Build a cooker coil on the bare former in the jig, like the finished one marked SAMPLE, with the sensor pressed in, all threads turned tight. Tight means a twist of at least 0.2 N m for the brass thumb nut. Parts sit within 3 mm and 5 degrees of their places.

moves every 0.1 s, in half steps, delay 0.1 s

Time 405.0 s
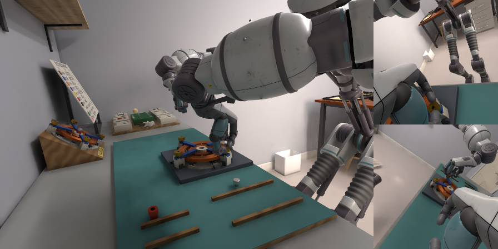C514 R493548497500600500532500405017t524532633i525584635m509554592e552482605 L527562400499600501425500434009t525463633i526423636m509445579e591488326

L500500500496620499500e425474573
L500500500496620499500e439478561
L500502500494620499500e454480550
L500500500494604499500e469456544
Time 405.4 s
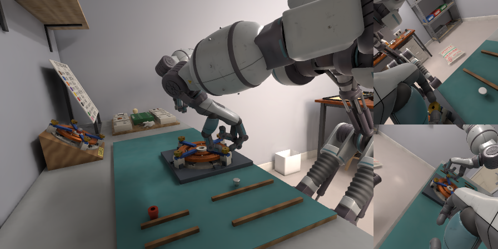C514 R493548498500600500532500405017t524532633i525584635m509554592e552482605 L527562400500600502401499513009t525463633i526423636m509445579e580483337

L500500500494580501500e481420544
L500500500496548501500e489428534
hold
hold
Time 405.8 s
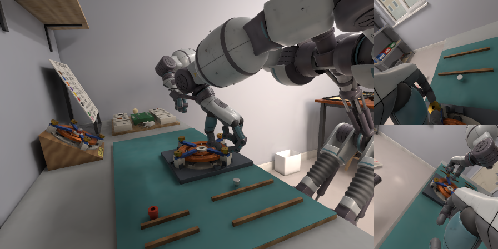C514 R493547498500600500533500405017t524532633i525584635m509554592e552482605 L528562400500600501419500559009t525463633i526423636m509445579e578472343

hold
L498500498496492501500t499493497
L498500500498482500500t500497499i501504498
L498500500500460500500t501500500i500500501e503502495
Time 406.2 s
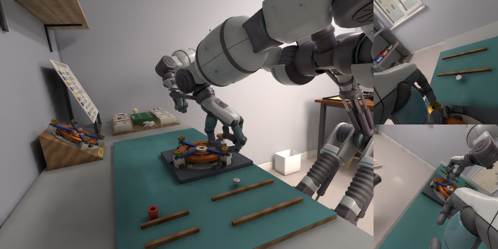C514 R493548498500600500532500405017t524532633i525584635m509554592e552482605 L528562400500600500417500556009t524463633i526423636m509445579e578472343

L498500500500436500500t501501500i500499500
L498500500498408500500t501501500e516512477
L498502500500388500500t501501500i500499499
L498500498502380500500t500502500i499498500e548516445
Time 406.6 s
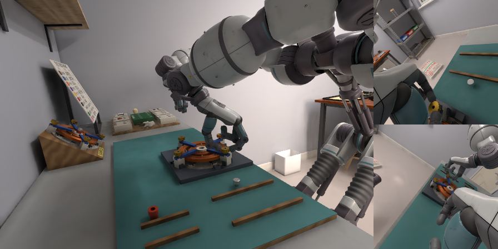C514 R493548498500600500532500405017t524532633i525584635m509554592e552482605 L527562400500600499400500507011t525464633i526421636m509445579e581475339

L497502496502378500500t500503500i499498499e562510437
L498498498502376502500e578500430
L500500498502376502500t500501500e593502424
L499496496502376502500t500499500i500499500m500501506e603490426
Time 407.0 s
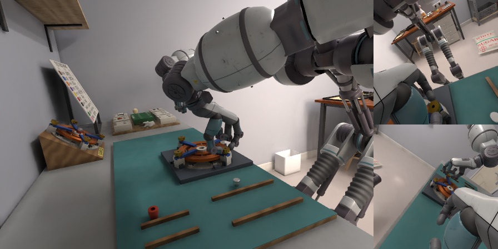C514 R493548497500600500532500405017t524532633i525584635m509554592e552482605 L527562400500600498431499428015t525467633i526419635m509445579e595475325

L501500496504378501500t499498500m500500507e603482436
L500498498503384504500m500499509
L502500498503392504500t499499500m500500508e588448467
L502498500503410504500m500501506
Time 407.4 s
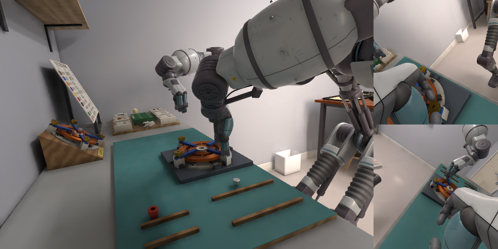C514 R493548497500600500532500405017t524532633i525584635m509554592e553482605 L526562400501600498509498400014t524465633i526418635m509445587e613467316

L502498500503434504500m500501504
L502500500503450504500e524440512
L500502498500456502500
L500500500498456502500
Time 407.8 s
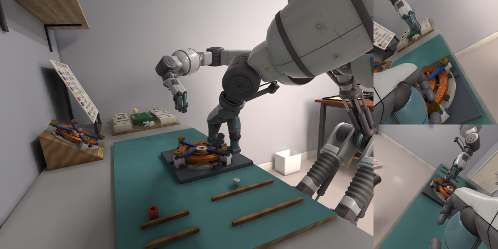C514 R493548497500600500532500405017t524532633i525584635m509554592e552482605 L526562400501600500553500415013t524465633i526418635m509446592e619454318

L502500500498456502500e498416547
L502498500498462502500e503448528
L504500499500468500500e506480509
L502500498500470500500e505488505
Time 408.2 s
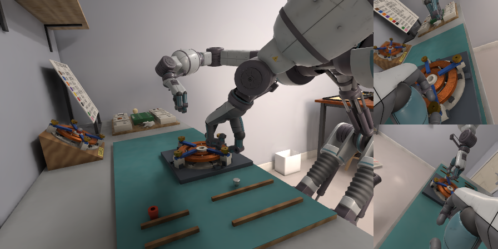C514 R493548498500600500532500405017t524532633i525584635m509554592e552482605 L526562400500600500576500434013t524465633i526418635m509446592e619443324

L502502498500470500500e504496501
L500500500498470500500e508516487
L500500502498470500500e511542470
L500500500498468502500e514558461
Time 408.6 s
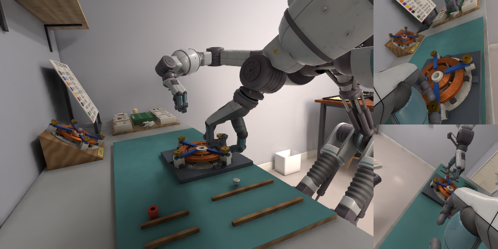C514 R493548498500600500532500405017t524532633i525584635m509554592e552482605 L527562400501600500588499452013t524465633i526418635m509446592e620446321

L500500498500464502500e513568459
L500500500500446500500e503594457
L500500500500428500500m500500501e488612462
L500500498498414502500e463582486
